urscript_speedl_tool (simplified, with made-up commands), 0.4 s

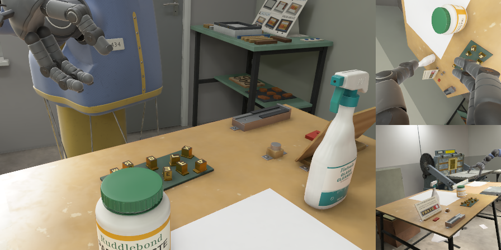R -177 151 591, 73 66 -17, -55 71 44, 83, tips 0 -59 177, 15 46 178, -15 46 178. Base. Camera 456, 1 41 91, 100 -2 0

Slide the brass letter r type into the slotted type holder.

speedl(in_tool([-0.015, 0.061, 0.077, 0.03, -0.53, 1.13]), a=5)
rq_move(172)
set_thumb([0.000, 0.035, 0.000])
set_index([0.000, -0.035, 0.000])
set_middle([0.000, -0.035, 0.000])
set_base([0.000, 0.000, 0.000])
